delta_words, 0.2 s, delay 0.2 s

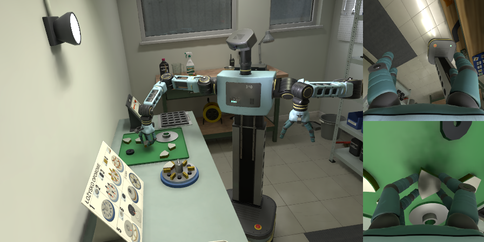R -266 733 1399, -6 100 6, -73 -9 68, 35, tips 18 -15 131, 19 36 132, -19 35 132, -19 -15 130. L 496 575 1059, 0 100 0, -91 0 42, 112, tips 19 66 131, 19 -66 131, -19 -66 131, -19 66 131. Base. Camera 783, -3 40 92, 100 8 0

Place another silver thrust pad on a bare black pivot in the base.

R right 20 up 80 near 40 ccw 2 close 15t500510496i500487498m500487498r500511495 L right 0 tipaway 0 B500500500
